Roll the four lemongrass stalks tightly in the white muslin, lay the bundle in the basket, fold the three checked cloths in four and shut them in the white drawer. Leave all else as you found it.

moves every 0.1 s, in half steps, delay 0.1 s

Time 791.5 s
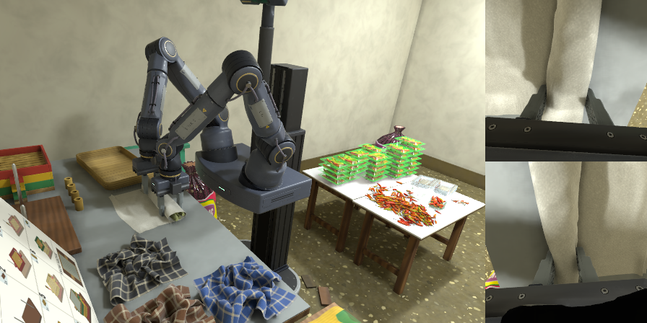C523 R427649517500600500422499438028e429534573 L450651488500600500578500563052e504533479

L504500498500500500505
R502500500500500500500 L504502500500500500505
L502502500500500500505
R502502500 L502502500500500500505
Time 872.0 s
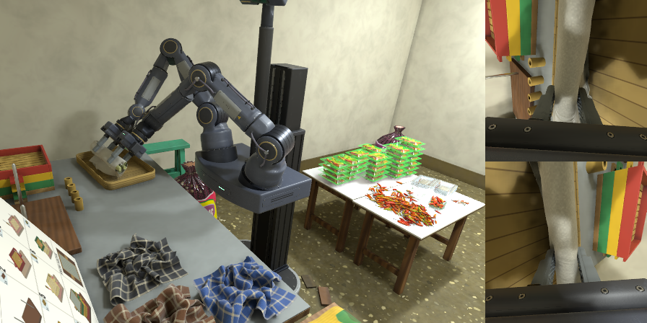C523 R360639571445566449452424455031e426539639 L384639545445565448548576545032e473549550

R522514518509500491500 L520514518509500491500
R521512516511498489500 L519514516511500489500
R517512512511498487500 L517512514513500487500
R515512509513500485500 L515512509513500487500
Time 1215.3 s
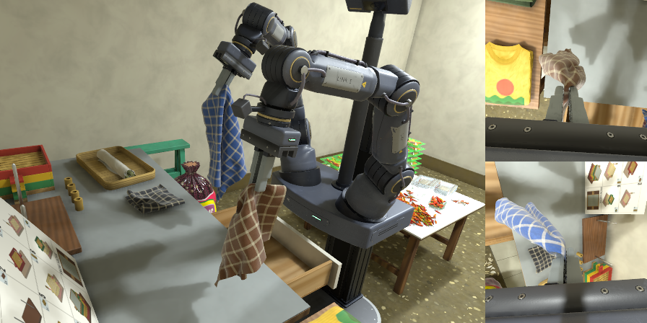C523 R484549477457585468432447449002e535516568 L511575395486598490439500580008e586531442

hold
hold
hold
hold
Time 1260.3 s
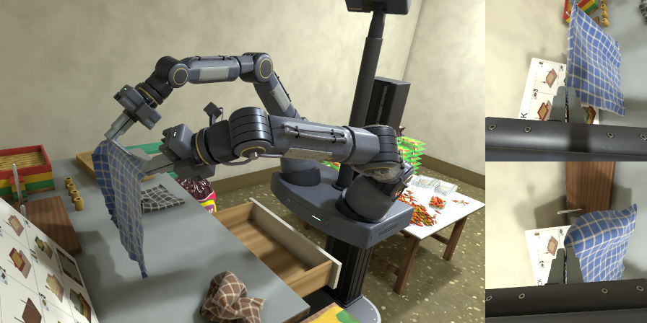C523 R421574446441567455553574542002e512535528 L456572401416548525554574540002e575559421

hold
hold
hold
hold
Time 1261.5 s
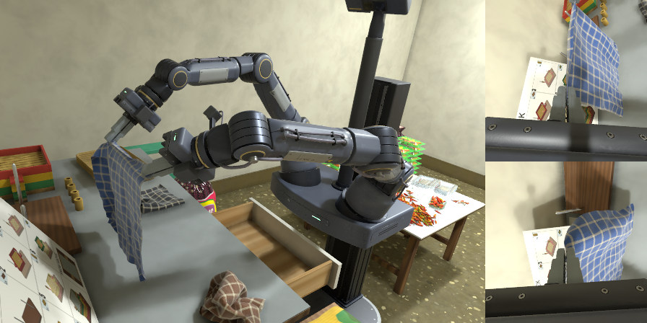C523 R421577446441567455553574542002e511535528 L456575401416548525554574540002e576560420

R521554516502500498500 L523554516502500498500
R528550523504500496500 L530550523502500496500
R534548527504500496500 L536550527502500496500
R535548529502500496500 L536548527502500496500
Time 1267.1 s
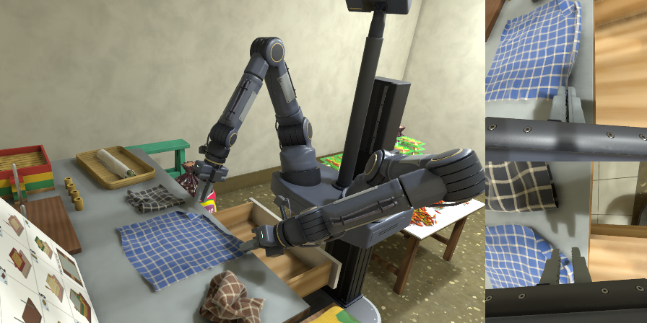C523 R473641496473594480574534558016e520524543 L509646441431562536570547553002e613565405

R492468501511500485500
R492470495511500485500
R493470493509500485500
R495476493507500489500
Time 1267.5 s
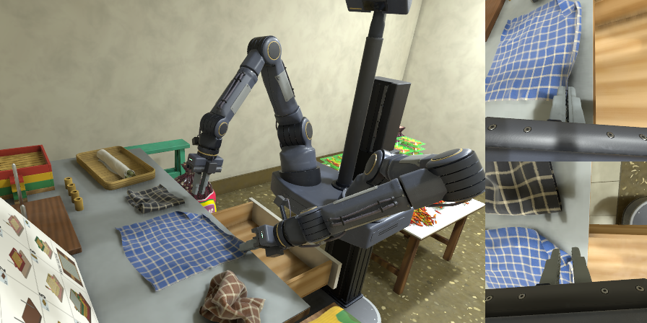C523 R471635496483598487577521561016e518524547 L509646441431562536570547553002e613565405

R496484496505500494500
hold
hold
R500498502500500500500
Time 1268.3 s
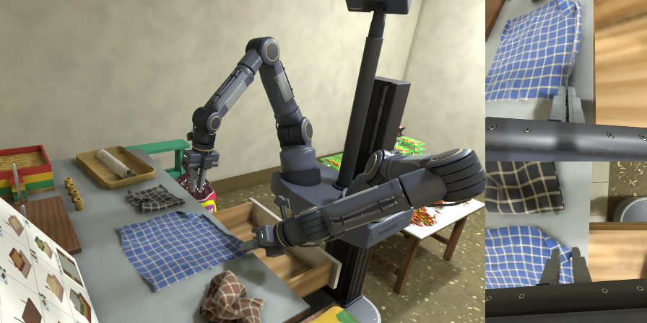C523 R470631495489599491578514561016e517525547 L509646441431562536570547553002e613564405

R503508488502474500500
R505510486502468498500
R505510486502466498500
R505510486502464498500
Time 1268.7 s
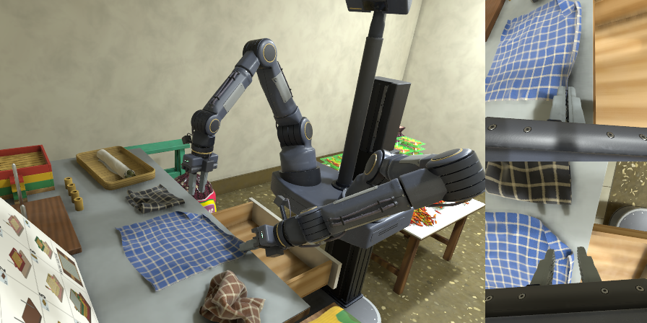C523 R470633492491599491566513574032e515526545 L509646441431562536570547553002e613564405

R505510486502464500500
R505512486502464500500
R505512484502464498500
R505510484502464498500
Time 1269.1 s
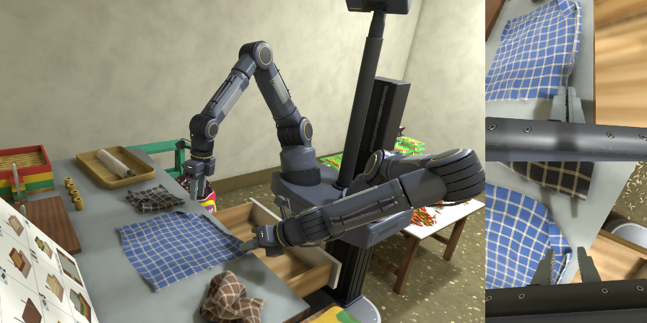C523 R471636489494599491545511588032e512529544 L509646441431562536570547553002e613564405

R503510486502466500500
R505512486502466500500
R505510486502466498500
R505510486502464498500
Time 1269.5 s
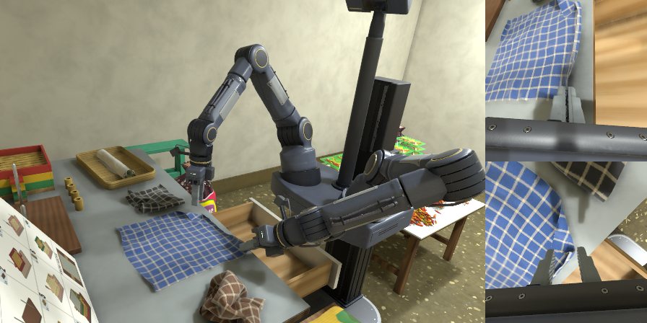C523 R472639485497600492518509598032e508531542 L509646441431562536570547553002e613564405

R505510484502464498500
R503510486502466500500
R503512486502466500500
R503510486502468500500
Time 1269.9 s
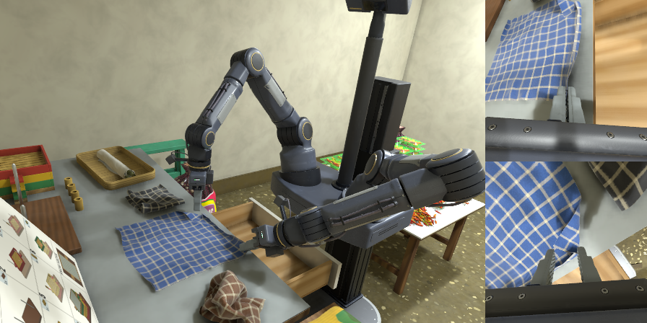C523 R473641482500600493493506600032e505534540 L509646441431562536570547553002e613564405

R505506490502476498500
R504504496502486500500
R502502498500492500500
hold
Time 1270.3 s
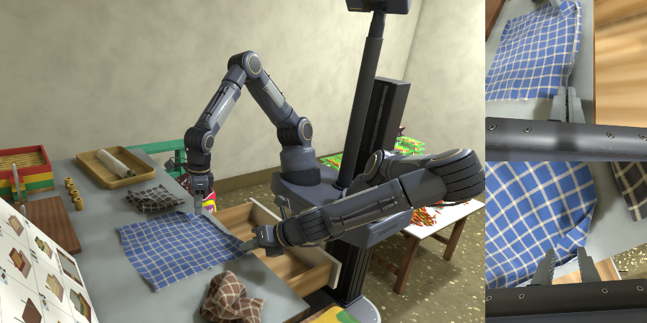C523 R473643480501600495478505597032e503537538 L509646441431562536570547553002e613564405

R500498502
hold
R500500502
R500506502
R500512502
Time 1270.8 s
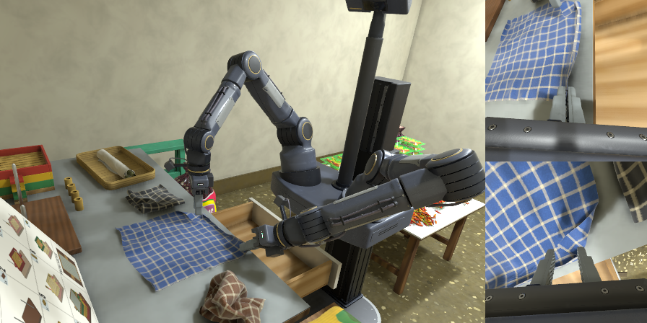C523 R473643480501600495477505597032e503537538 L509646441431562536570547553002e613564405

R500518502
R500522502
R500524502
R500524500
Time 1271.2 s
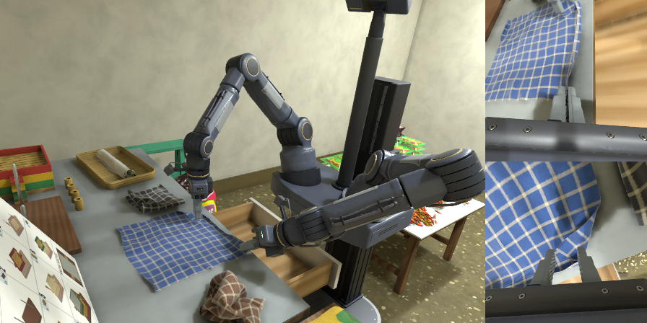C523 R473647480501600495477505597032e502539537 L509646441431562536570547553002e613564405

R500520502
R498512502
hold
hold
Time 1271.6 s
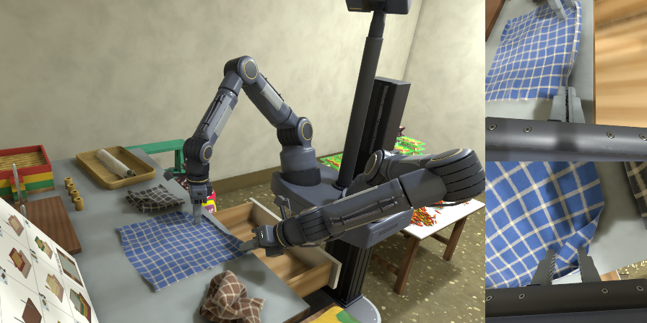C523 R473651480501600495477505597032e500541535 L509646441431562536570547553002e613564405

hold
hold
R502500500500500500492
hold
hold
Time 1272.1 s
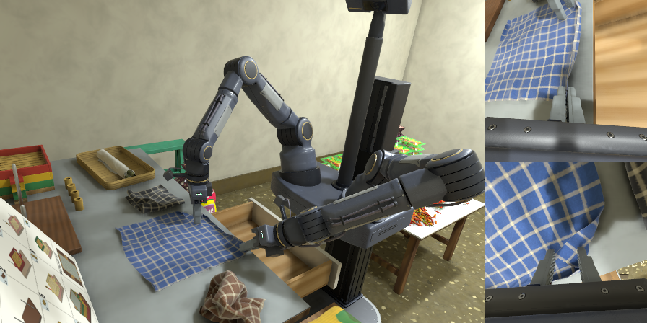C523 R473651480501600495477505597032e500541535 L509646441431562536570547553002e613564405

hold
hold
R502498502500500500492
hold
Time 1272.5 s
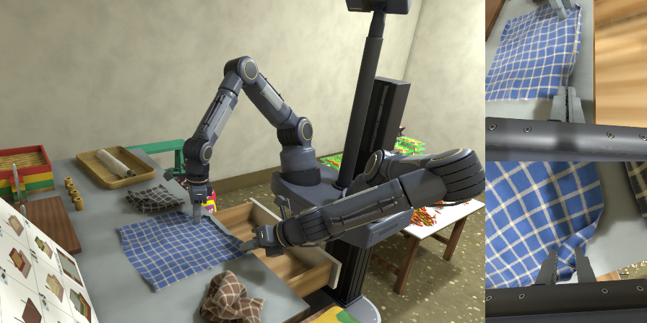C523 R473651480501600495477505597018e500541535 L509646441431562536570547553002e613564405

R500498502500500500493
hold
R500500502500500500497
hold
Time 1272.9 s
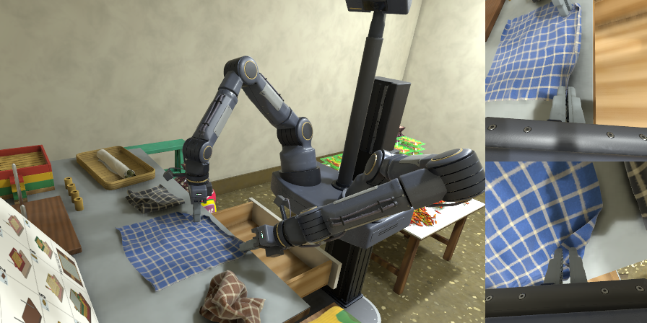C523 R473651480501600495477505597002e500541535 L509646441431562536570547553002e613564405

R502498502500500500497
hold
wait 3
R500500504
R499502510502500502500
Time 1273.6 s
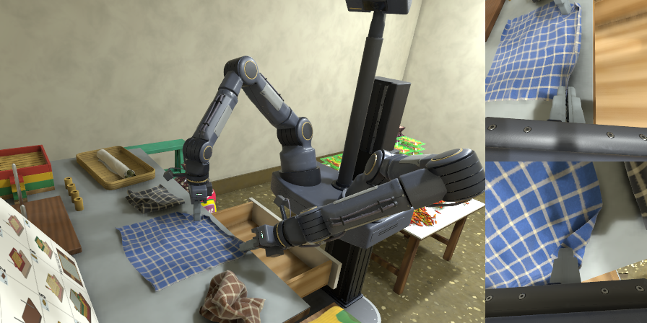C523 R473651480502600495477505597000e500541535 L509646441431562536570547553002e613564405

R500502520
R500500524
R499500528
R499500530
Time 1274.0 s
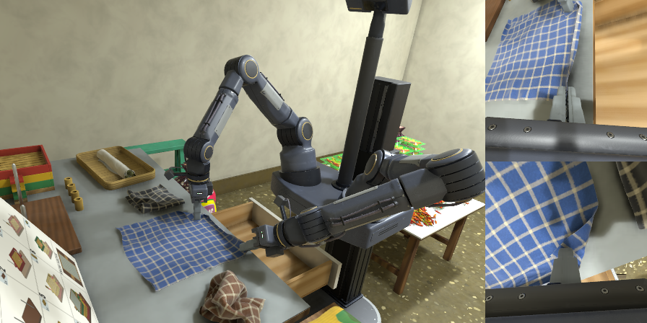C523 R473651483501600496477504597000e501540536 L509646441431562536570547553002e613564405

R499500530
R499500530
R499500528
R499500528502502500500
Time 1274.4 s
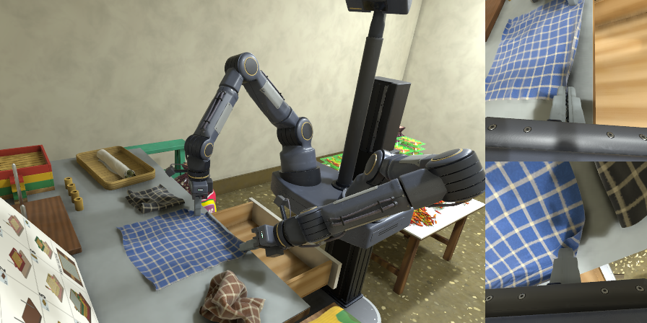C523 R472651489501600496477504597000e501538540 L509646441431562536570547553002e613565405

R499498528502506500500
R499498528500510500500
R499496528500516500500
R498494526500522500500
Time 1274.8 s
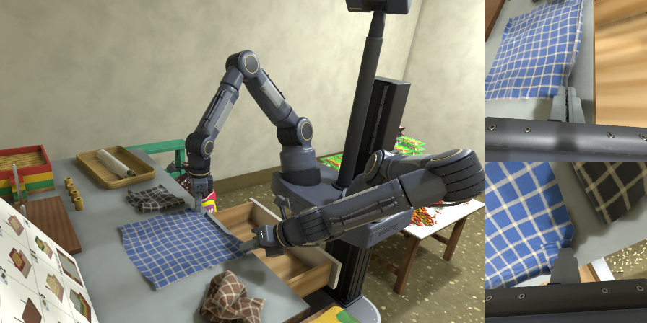C523 R472651494500600497481503598000e501537543 L509646441431562536570547553002e613565405

R500490522500526500500
R500486518500530500500e507492513
R501480514502530500500
R499478512502532498500
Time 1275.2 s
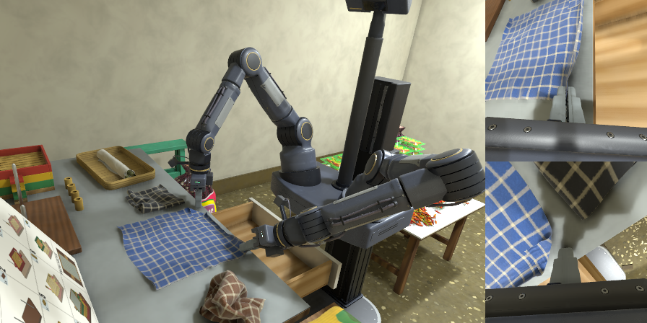C523 R472649499500600497499503600000e503534546 L509646441431562536570547553002e613565405

R501476510502532498500
R499478508502532500500
R501478508504532500500
R501480508502530500500
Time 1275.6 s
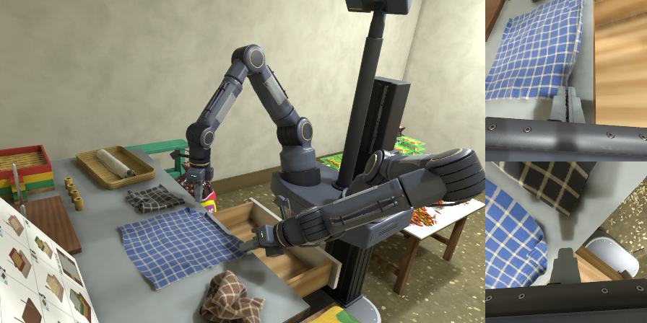C523 R471645501500600498522502598000e506532547 L509646441431562536570547553002e613564405

R501484506502522500500
R501488506502514500500
R500494502500506500500
hold
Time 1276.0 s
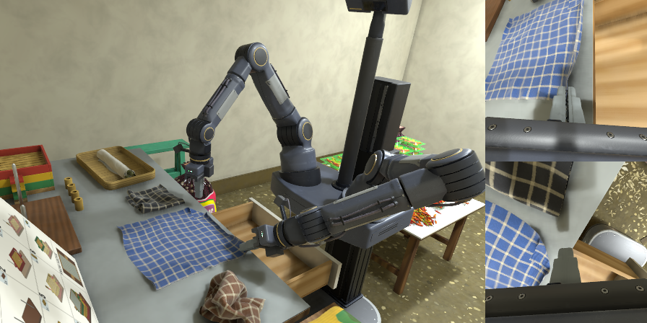C523 R471642502500600500538500593000e509530547 L509646441431562536570547553002e613565405

hold
R502498502
R502498500500500500500
R499500494500504500500
R493502487500506500500
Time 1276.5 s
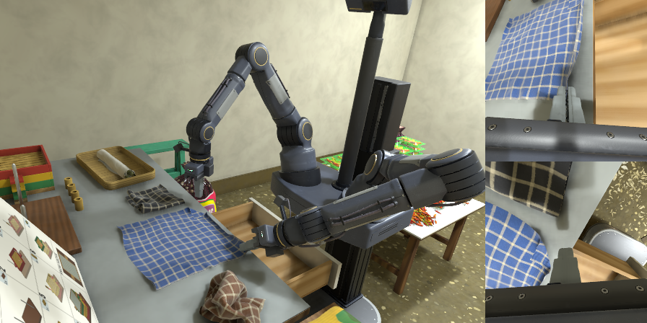C523 R471641502500600500539500592000e509530547 L509646441431562536570547553002e613565405

R488502479500508500500
R486500473500512500500
R487502471500514500500
R485502470500512500500
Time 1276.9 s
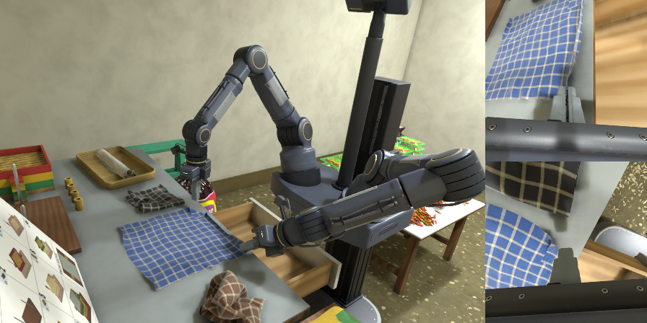C523 R469642497500600500546500589000e508532543 L509646441431562536570547553002e613564405

R485502468500512500500
R485502470500512500500
R486510473500508500500
R486518477500504500500
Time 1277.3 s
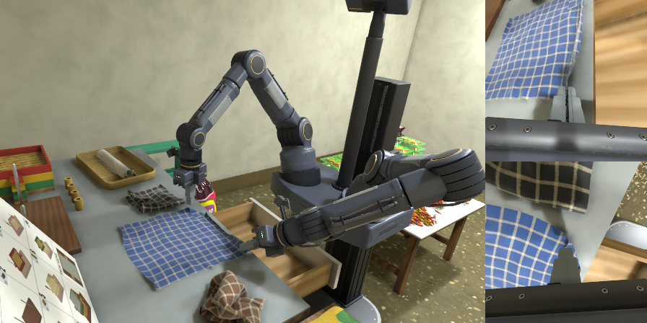C523 R465643490500600500553500585000e506535537 L509646441431562536570547553002e613564405

R490522483
R491526487
R498528496
R504526504
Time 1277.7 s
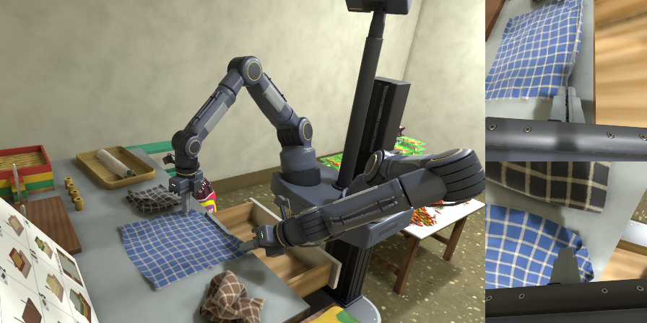C523 R463648486500600501554499584000e503539533 L509646441431562536570547553002e613564405

R510516517
R516506528
R519500532
R521498532
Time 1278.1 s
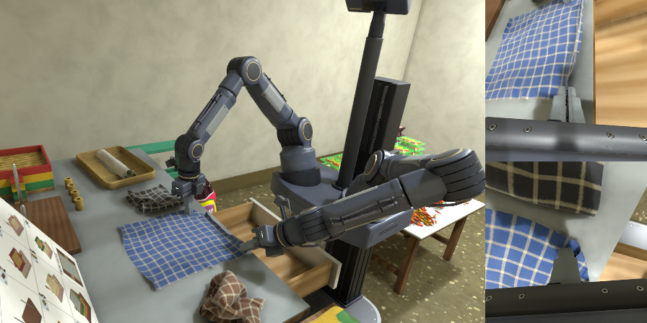C523 R465651490500600500554500584000e503540533 L509646441431562536570547553002e613564405

R521498532
R519500532
R519500532
R521500534
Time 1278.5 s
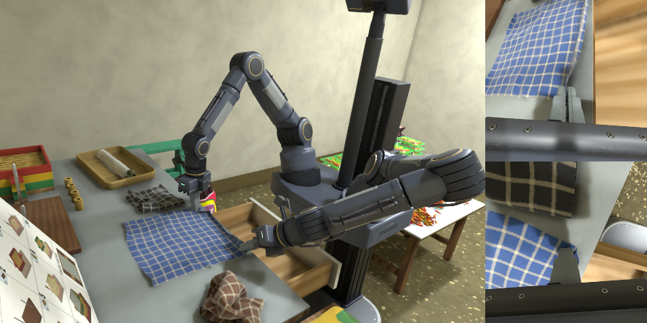C523 R469651496500600500554500584000e505536537 L509646441431562536570547553002e613565405

R521498534
R519498534500502500500
R519498532500504500500
R519496530500506500500
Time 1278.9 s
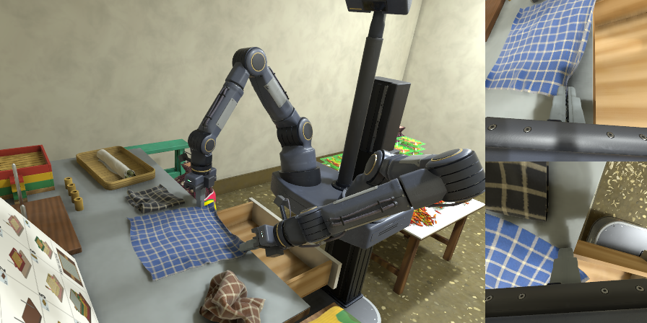C523 R473651503500600500555500584000e507533541 L509646441431562536570547553002e613565405

R516488522500512500500
R511480513500516500500
R506470505500522500500
R502466498500524500500
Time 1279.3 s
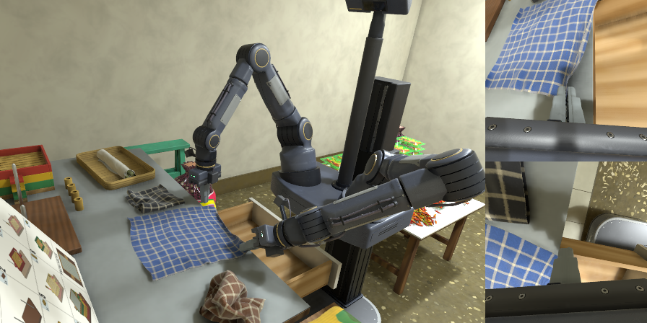C523 R476648507500600500562500578000e510530544 L509646441431562536570547553002e613565405

R501466494500526500500
R500468496500524500500
R500474498500518500500
R500482500500512500500
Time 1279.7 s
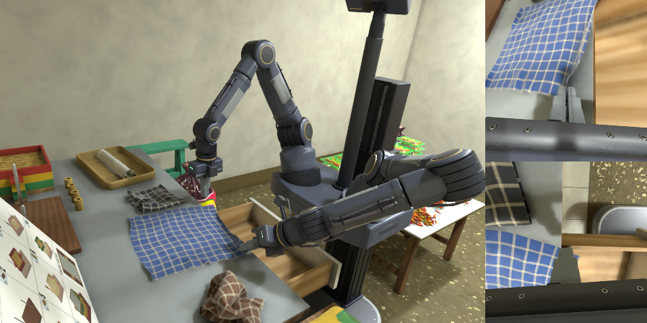C523 R476642506500600500575500566000e514527545 L509646441431562536570547553002e613565405

R500492500500506500500
hold
hold
hold
R506500501497502506540
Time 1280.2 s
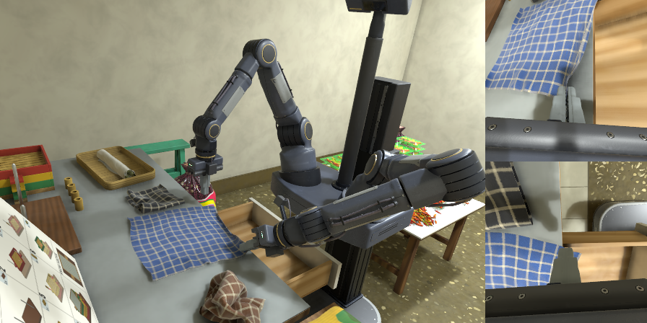C523 R476640505500600500577500563000e515526546 L509646441431562536570547553002e613565405

R514498499493506513500
R522496500488508521500
R524496498483510527500
R524496498483512529500
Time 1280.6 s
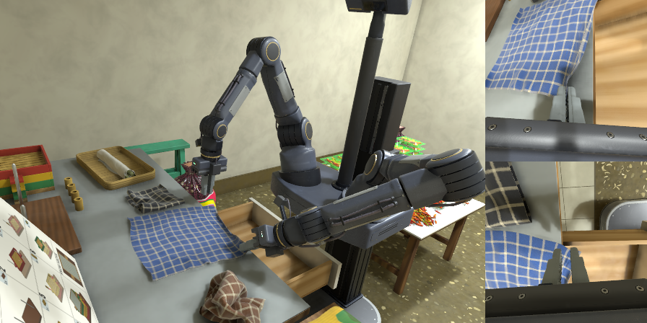C523 R478640505492600496579509560019e519524547 L509646441431562536570547553002e613565405

R526496498483512529500
R526494498483512527500
R528496499481512526500
R526496498483512527500
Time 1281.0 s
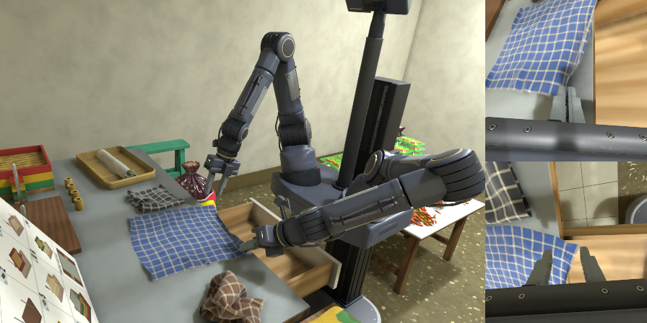C523 R483639504474595486580530552040e531519545 L509646441431562536570547553002e613565405

R526496498483512529500
R522498498483512529500
R516504497485512529500e621554383
R510516497487512529500
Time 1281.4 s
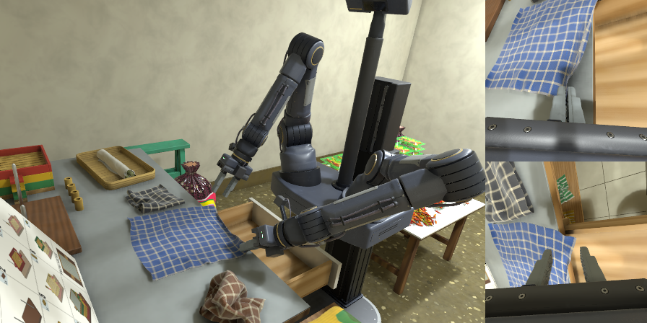C523 R489639504452585477575553539040e553521529 L509646441431562536570547553002e613565405

R508524497489512531500
R506528499489514531500
R504530498489514531500e592626416
R502530498489512529500e580624439
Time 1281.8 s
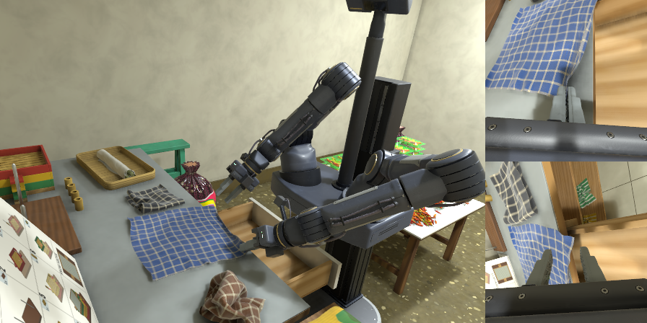C523 R490643503433570476565571527040e578541504 L509646441431562536570547553002e613565405

R496526500489512527500e570618456
R482520496492508519500e525580466
R469514493495504510500e475532472
R457508492498502504500e446504475
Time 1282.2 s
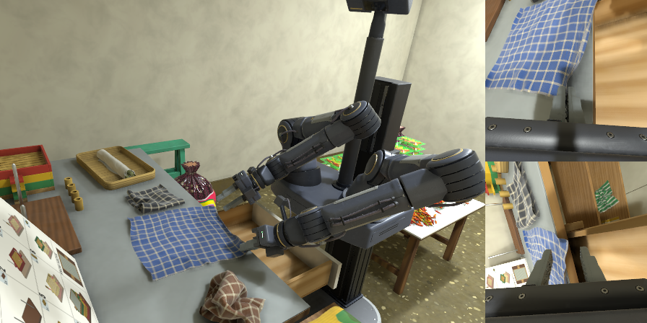C523 R489649502419554477552584517040e590564494 L509646441430562536570547553002e613564405

R455502492e446496479
R464500495e457496486
R478500496e473496491
R490500499500500500500
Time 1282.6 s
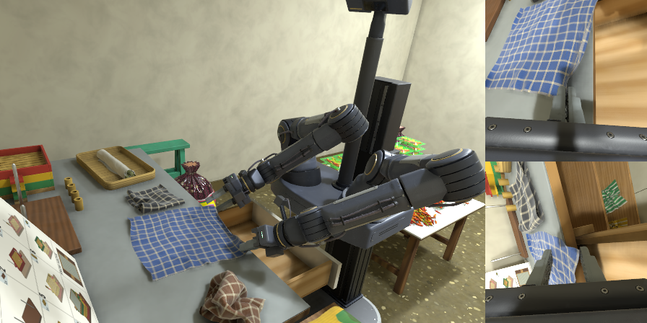C523 R481650500418553478551585516040e580565489 L509646441431562536570547553002e613564405

hold
R500500502
R500498502
R500498502500500500492
hold
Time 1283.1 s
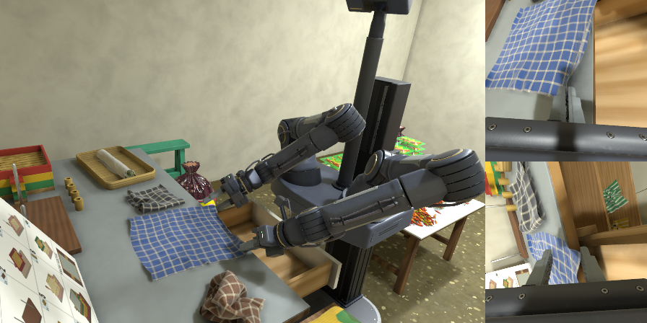C523 R479650499418553478551585516040e578564489 L509646441431562536570547553002e613565405

hold
hold
hold
R502500502500500500492
hold
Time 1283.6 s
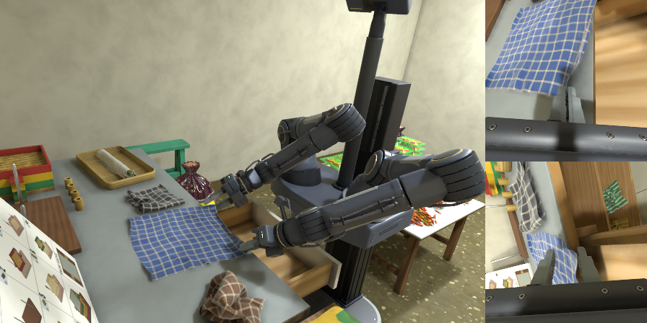C523 R479650499418553478551585516032e578564489 L509646441431562536570547553002e613565405

R500498502500500500492
hold
R500498502500500500493
hold
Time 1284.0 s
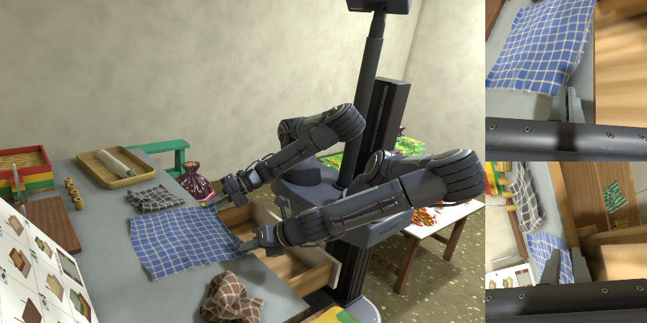C523 R479650499418553478551585516016e578564489 L509646441431562536570547553002e613565405

R500500502500500500497
hold
R500500504500500500497
hold
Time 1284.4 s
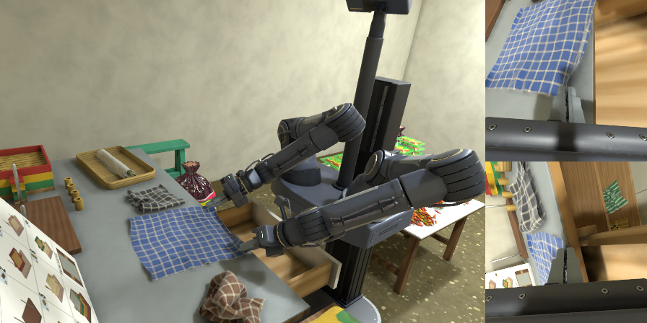C523 R479650499418553478551585516002e578564489 L509646441431562536570547553002e613565405

hold
hold
hold
R494488495500494496500 L498490500498500502500
R485476489503488490500 L494478497496500504500
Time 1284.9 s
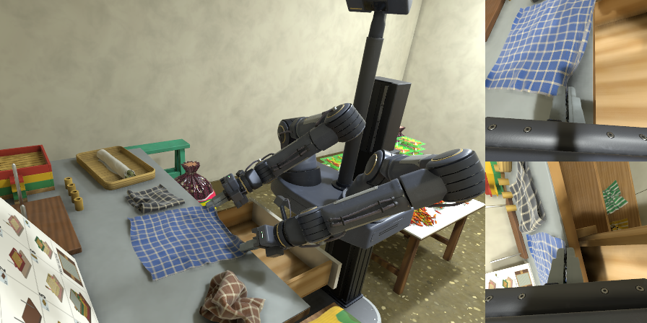C523 R479650499418553478551585516002e578564489 L509646441430562536570547553002e613565405

R474464481505482484500 L490466495493500507500
R466456479508476483500 L488460495493500511500
R464450477510474481500 L489458493493500511500
R464448477510472479500 L489456493491500511500
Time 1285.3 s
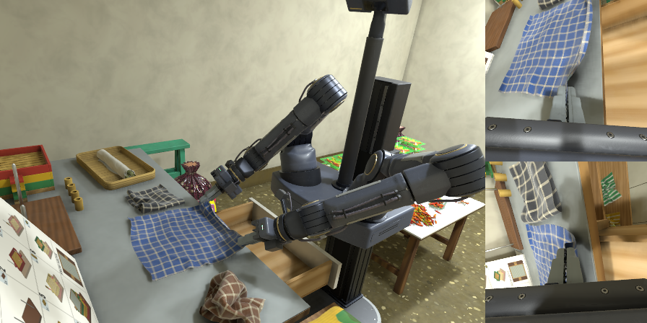C523 R473642495428563470556578528002e564546497 L507639439427559533567554551002e614562406

R464448477508472479500 L487454493491500511500
R466450479508474481500 L487456493491500511500
R466448477507480487500 L481454488493500509500
R464444477505486490500 L477452484495500508500
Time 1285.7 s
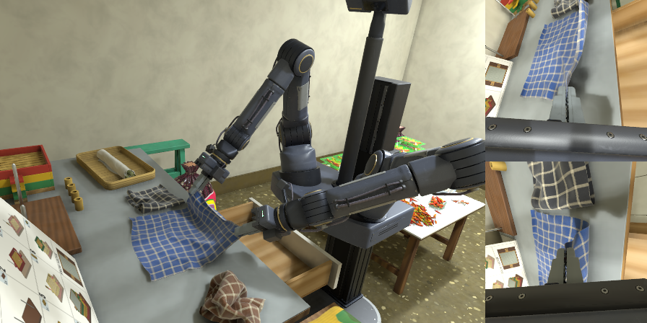C523 R466632490445574463560567544002e542525523 L504630437422556529563562547002e617559408

R462442474503492494500 L470448479
R460442474 L466446477
R464446473 L464446475e479476514
R466446473e468504537 L464444473e476476516
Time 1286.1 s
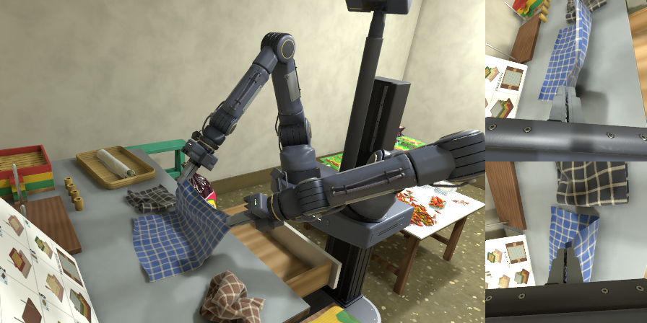C523 R458620484449577461560564548002e529520544 L498619432421554529561564546002e616555410

R464446473e471506529 L462444472
R462444472e474508522 L462444472
R464446473e477508512 L464446475
R464444473 L464444475
